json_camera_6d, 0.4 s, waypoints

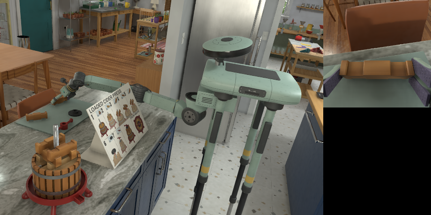R -648 -51 1789, -67 47 57, 48 -31 82, 107. Base. Camera 808, 13 -90 -41
{"arm": {"position": [-0.648, -0.051, 1.789], "rotation": [-0.563, -0.826, 0.015, 0.481, -0.313, 0.819], "gripper": 0.107}, "base": [0.000, 0.000, 0.000]}

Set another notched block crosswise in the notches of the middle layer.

{"arm": {"position": [-0.636, -0.094, 1.763], "rotation": [-0.576, -0.817, 0.007, 0.471, -0.325, 0.820], "gripper": 0.098}, "base": [0.000, 0.000, 0.000]}
